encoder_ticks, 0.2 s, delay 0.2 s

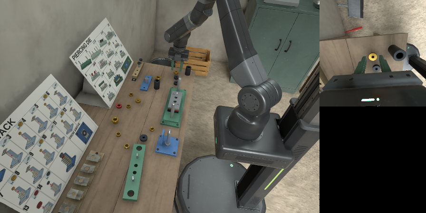R joints 45 51 83 0 45 -131, 387 -419 38, 0 0 -100, -100 7 0, 38. Torso joints 465. Base. Camera 381 665 775, 6 -71 -70, -99 -14 6
2559,2633,2998,2048,2558,561,38,465,0,0,2048

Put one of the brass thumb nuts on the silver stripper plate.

2560,2637,3000,2048,2553,561,38,465,0,0,2048
